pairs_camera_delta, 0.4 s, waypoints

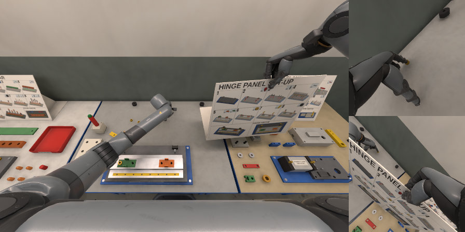R 361 -122 440, 2 81 58, -22 -57 79, 0, tips 17 38 123, 24 52 125, 6 50 122, -13 47 121. L -50 -21 831, -1 66 75, -18 74 -65, 72, tips 17 13 122, 29 -107 123, 6 -43 74, -13 -40 67. Base. Head 0 52. Camera 665, 0 -61 -79

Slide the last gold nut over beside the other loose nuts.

R: position x=-1 y=-1 z=-1 rotation rx=+0.0 ry=+0.1 rz=-0.1 thumb thumb_x=+5 thumb_y=+30 thumb_z=-15 index index_x=-2 index_y=-19 index_z=-9 middle middle_x=+0 middle_y=-4 middle_z=-2 ring ring_x=+0 ring_y=-4 ring_z=-2 | L: position x=-36 y=+26 z=-18 rotation rx=-0.8 ry=-0.3 rz=+0.1 grip=-3 thumb thumb_x=+0 thumb_y=-1 thumb_z=+1 index index_x=-1 index_y=+6 index_z=+2 middle middle_x=+0 middle_y=+0 middle_z=+0 ring ring_x=+0 ring_y=+0 ring_z=+0 | base forward=+0 left=+0 turn_left=+0.0
